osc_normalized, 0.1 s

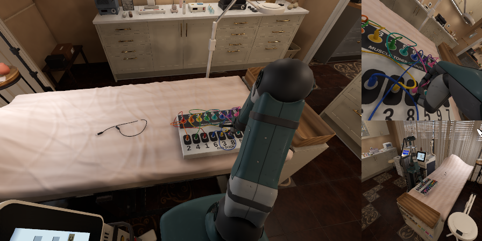R 486 -241 81, 0 0 -100, 85 -52 0, 0, tips 17 35 106, 19 52 108, 6 44 69. Base. Head -12 49. Camera 14 157 798, 64 -14 -75, -21 -98 0

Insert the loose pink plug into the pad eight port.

[-0.004, 0.006, -0.008, 0.000, 0.000, 0.000, 1.00, 0.000, 0.000, 0.000, 0.000, 0.000, 0.000, 0.000, 0.000, -0.007, 0.000, 0.000, 0.000, 0.000, 0.000]
